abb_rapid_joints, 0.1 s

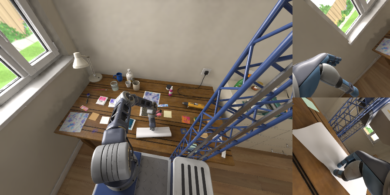R joints 73 103 -44 67 40 73 140, 85 -507 14, -4 16 -99, -20 96 17, 2, tips 13 30 104, 13 52 106, 5 36 63, -8 34 56. L joints -7 7 31 106 -38 43 59, 623 -99 596, 0 0 -100, -100 0 0, 81, tips 13 10 103, 18 -89 104, 3 -89 105, -11 -90 102. Torso joints 728. Camera 75 -77 964, 11 -63 -77, -99 -17 0
T_ROB_R: MoveAbsJ [72.9,102.7,-44.0,66.8,40.4,73.3,140.5], vmax, fine, tool0;
T_ROB_R: g_MoveTo 1.9;
T_ROB_R: Set_thumb [12.8,29.8,104.1];
T_ROB_R: Set_index [12.8,52.0,105.9];
T_ROB_R: Set_middle [5.4,36.5,62.5];
T_ROB_R: Set_ring [-8.4,33.7,55.9];
T_ROB_L: MoveAbsJ [-6.7,7.2,31.1,106.2,-37.9,42.7,59.2], vmax, fine, tool0;
T_ROB_L: g_MoveTo 80.6;
T_ROB_L: Set_thumb [12.6,10.3,103.3];
T_ROB_L: Set_index [17.8,-89.0,104.3];
T_ROB_L: Set_middle [3.4,-89.5,105.3];
T_ROB_L: Set_ring [-10.6,-90.1,102.1];
Set_torso [727.7];

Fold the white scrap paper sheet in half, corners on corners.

T_ROB_R: MoveAbsJ [76.3,108.0,-45.5,53.7,36.3,85.8,146.0], vmax, fine, tool0;
T_ROB_R: g_MoveTo 4.5;
T_ROB_R: Set_thumb [12.7,27.4,104.3];
T_ROB_R: Set_index [12.8,51.0,105.9];
T_ROB_R: Set_middle [4.6,36.4,62.0];
T_ROB_R: Set_ring [-8.4,33.9,56.2];
T_ROB_L: MoveAbsJ [-6.7,7.2,31.1,106.1,-37.9,42.7,59.2], vmax, fine, tool0;
